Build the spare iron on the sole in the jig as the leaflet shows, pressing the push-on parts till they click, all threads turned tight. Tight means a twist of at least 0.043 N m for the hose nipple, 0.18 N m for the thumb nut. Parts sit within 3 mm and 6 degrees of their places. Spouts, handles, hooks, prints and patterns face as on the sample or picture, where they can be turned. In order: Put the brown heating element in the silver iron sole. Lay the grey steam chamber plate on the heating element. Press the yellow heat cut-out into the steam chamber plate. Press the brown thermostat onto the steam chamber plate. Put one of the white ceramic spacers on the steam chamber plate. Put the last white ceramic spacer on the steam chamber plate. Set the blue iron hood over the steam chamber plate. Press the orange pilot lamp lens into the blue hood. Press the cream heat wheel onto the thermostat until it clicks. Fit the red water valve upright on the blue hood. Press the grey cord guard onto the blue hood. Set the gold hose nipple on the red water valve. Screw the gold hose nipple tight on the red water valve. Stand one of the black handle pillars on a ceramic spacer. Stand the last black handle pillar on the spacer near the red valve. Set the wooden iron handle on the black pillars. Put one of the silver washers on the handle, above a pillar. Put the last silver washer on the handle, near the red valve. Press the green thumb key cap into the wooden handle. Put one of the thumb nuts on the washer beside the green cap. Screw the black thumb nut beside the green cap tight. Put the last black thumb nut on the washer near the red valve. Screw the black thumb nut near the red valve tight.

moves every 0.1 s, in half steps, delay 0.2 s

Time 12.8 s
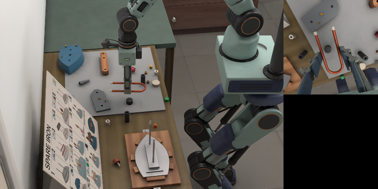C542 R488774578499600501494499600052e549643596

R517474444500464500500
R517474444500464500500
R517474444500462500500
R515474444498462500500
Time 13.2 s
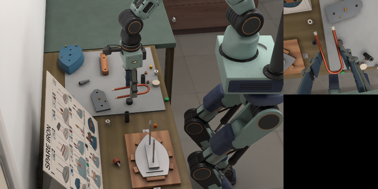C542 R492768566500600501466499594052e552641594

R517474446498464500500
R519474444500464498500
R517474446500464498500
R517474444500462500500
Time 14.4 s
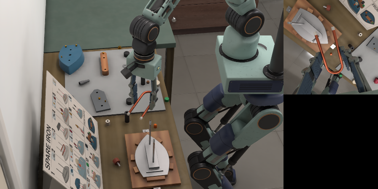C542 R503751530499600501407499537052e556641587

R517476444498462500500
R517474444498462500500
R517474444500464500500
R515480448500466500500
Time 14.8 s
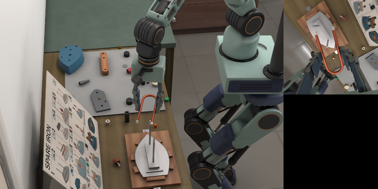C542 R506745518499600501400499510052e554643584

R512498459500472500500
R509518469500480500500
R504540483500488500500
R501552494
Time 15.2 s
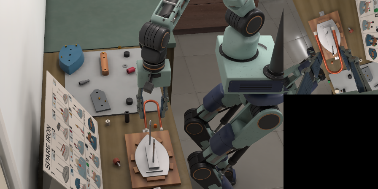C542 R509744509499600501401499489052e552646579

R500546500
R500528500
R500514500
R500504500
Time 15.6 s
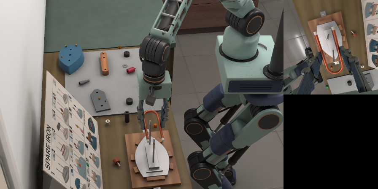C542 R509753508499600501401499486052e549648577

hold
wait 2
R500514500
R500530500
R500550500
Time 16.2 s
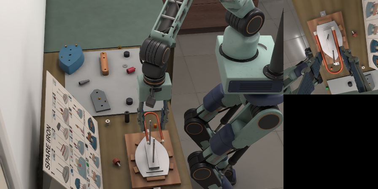C542 R509754508499600501401499487052e549649577

R500566500
R500574500
R500578500
R500574500
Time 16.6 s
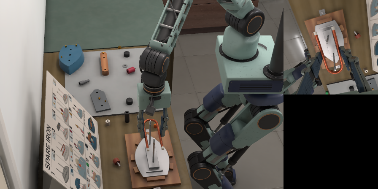C542 R509766508499600501401500487052e545653573

R500572502
R500560502
R500546500
R500528500
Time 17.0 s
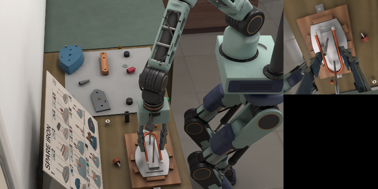C542 R509782508500600501401500487052e540659569

R500514500498500500510
R500504500500500500508
R500500500500500500500
hold
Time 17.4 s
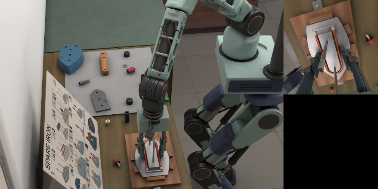C542 R509788508499600500401499486054e539661567

hold
hold
R500486500
R500466500
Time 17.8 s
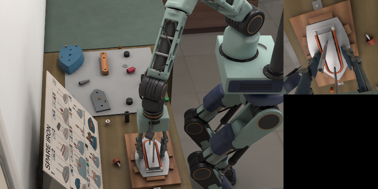C542 R509788508499600500401499486061e539661567

R500438500
R500416500
R500402500
R500396500
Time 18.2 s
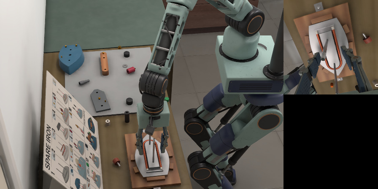C542 R509778508499600500401499486061e543655571

R500396500
R498400502
R489420513
R481448528500498500509
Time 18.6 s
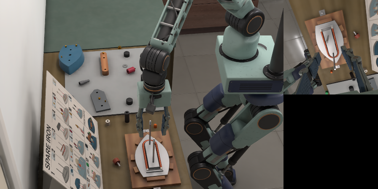C542 R509756508499600500401499486061e550648578

R465488552502496500500
R454520569502494500500
R447536575500494498500
R446542582
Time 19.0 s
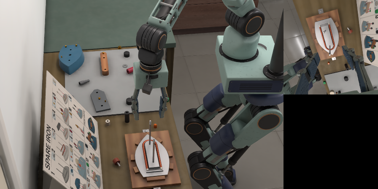C542 R504747516499600501401499484070e550645584

R446544582500496500500
R447542579500494502500
R446542582500494500500
R444544582500494500500
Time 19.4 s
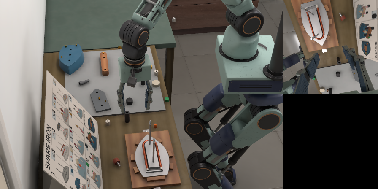C542 R492756533500600500402500481070e545646591

R444544582500494500500
R445542580500494502500
R447542579500494502500
R447542579
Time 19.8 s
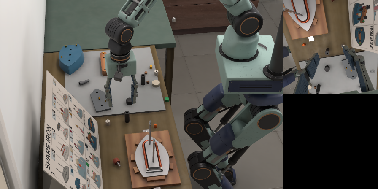C542 R480766551500600500403500476070e538650597

R444542582500496500500
R446542582500494500500
R449542577500494502500
R453538571502496502500
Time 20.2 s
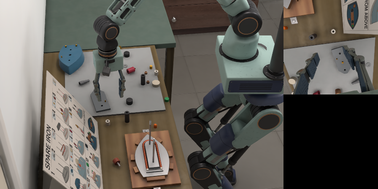C542 R468775569500600500404500472070e530656605

R463528554502496500500
R475518535
R489508515
R498502504500500502500
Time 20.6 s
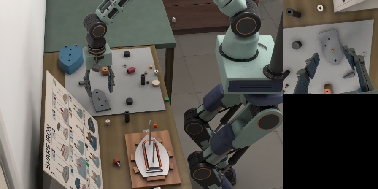C542 R459782582501600500405501469070e525662610

hold
hold
R500510500
R500522500
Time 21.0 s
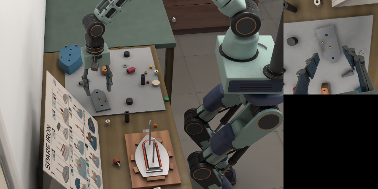C542 R459783583500600500405500469070e525661610

R502534500
R502538500
R500530498
R500516498
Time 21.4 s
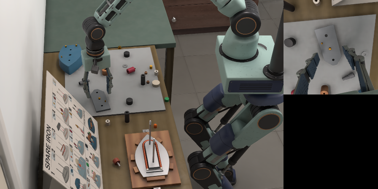C542 R459788583500600500405500469070e522665610

R500506500
hold
hold
R500500500500500500473
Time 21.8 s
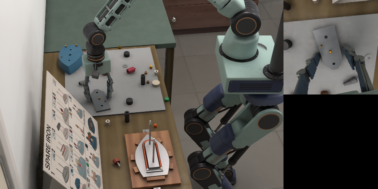C542 R459791583500600500405500469070e521666610

hold
hold
hold
hold
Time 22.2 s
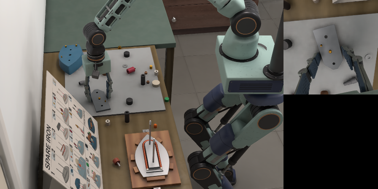C542 R459791583500600500405500469056e521666610

hold
hold
hold
R500486500
R500470498
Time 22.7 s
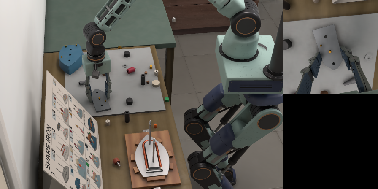C542 R459791583500600500405500469055e521666610

R498442498
R500422500
R502412500
R505410493
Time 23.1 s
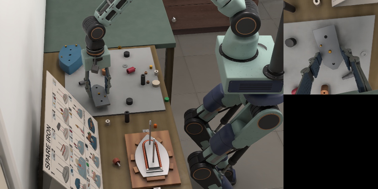C542 R459780583500600501405500469055e526660610

R516424478500502500500
R528442459500504500500
R544462435500504498500
R553476423500504498500
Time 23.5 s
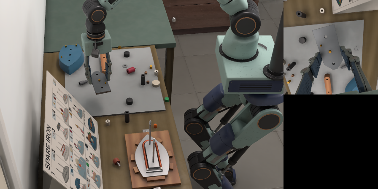C542 R462764578499600500405499470055e534652609

R556484416500506500500
R558484414500506500500
R560484414500506498500
R560482416500506498500
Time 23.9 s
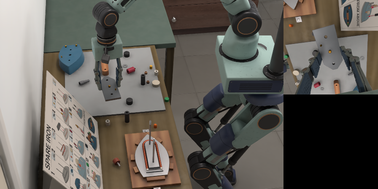C542 R474760561499600501403499474055e540648602

R560482414498506500500
R558482416498506500500
R558484416500506498500
R558484414500504498500
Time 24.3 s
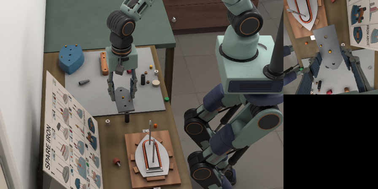C542 R487756542499600500402499479055e545645594

R558484414500504500500
R556484418498506500500
R555484420498506500500
R551486427500504500500
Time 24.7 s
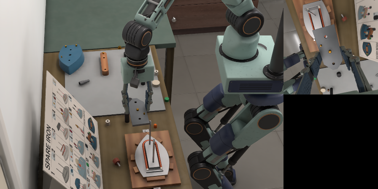C542 R500753524499600501402499483055e548645586

R539490444500504500500
R525494465
R510496483
R504498496
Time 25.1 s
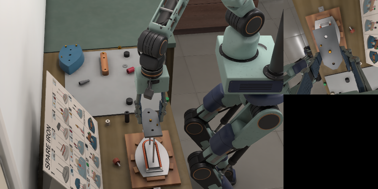C542 R508751511499600501401499486055e550646580

hold
hold
R500506500
R500514500
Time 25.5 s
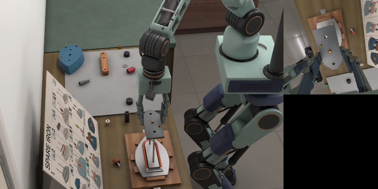C542 R509750511499600500401499485055e550646580

R500522500
R500526500
R500524500
R500520500
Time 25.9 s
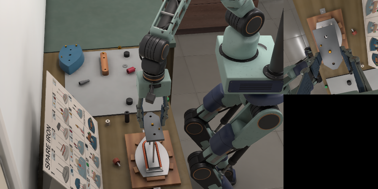C542 R509755511499600500401499485055e549647579

R500520502
R500522500
R498520500
R498514500
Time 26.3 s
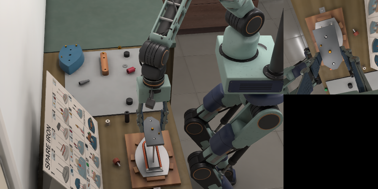C542 R509760511499600500401499485055e547649578

hold
hold
hold
R500512500
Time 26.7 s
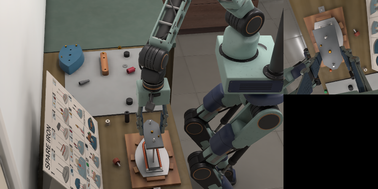C542 R508762511499600500401499485055e547649577

R500528500
R500546500
R502556500
R502562502
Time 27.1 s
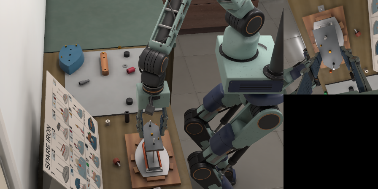C542 R508767511499600500401499485055e545651576

R500562500
R500554500
R500546500
R500528500
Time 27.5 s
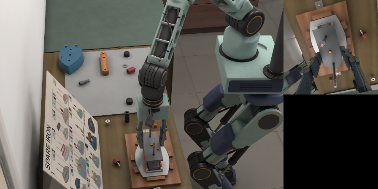C542 R509781511500600501401500485055e541657572

R500516500500502500510
R500504500500500500509
R500500500500500500500
hold
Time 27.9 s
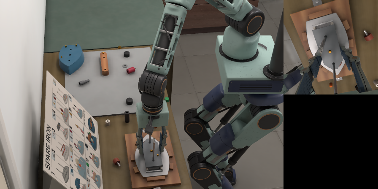C542 R508785511499600500401499486064e540659570

hold
hold
R500492502
R500482504
R502474516
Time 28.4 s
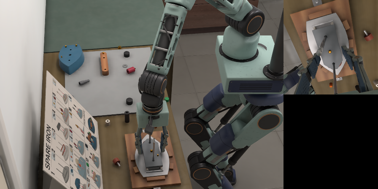C542 R508784511499600501401499486064e540658571

R501472534
R500478562500502500500
R500488584
R499494599500504500500
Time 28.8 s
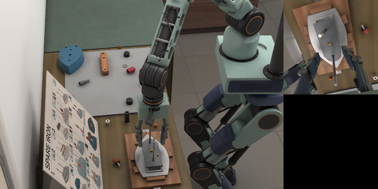C542 R509779518499600500401499486064e543653577

R500496604
R502498604500504498500
R502500606502504498462
R500498604
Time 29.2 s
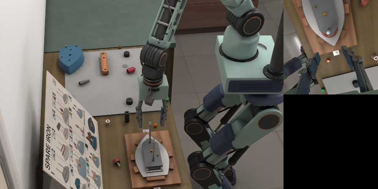C542 R509778541499600500401499489064e547645589

R500498606502502500500
R500498608500504500500
R502498606502504500500
R502498604502504500500
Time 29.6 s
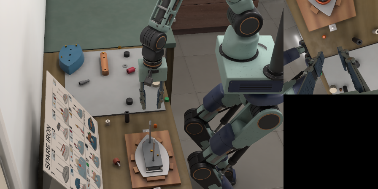C542 R509778564499600500400499491028e552640601

R500498606
R500498608502502500500
R500498604502504500500
R500498604
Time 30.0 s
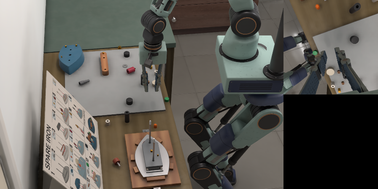C542 R510777587499600500400499493026e558637610

R500498606500504500500
R502498606
R500498604502504500500
R502500600
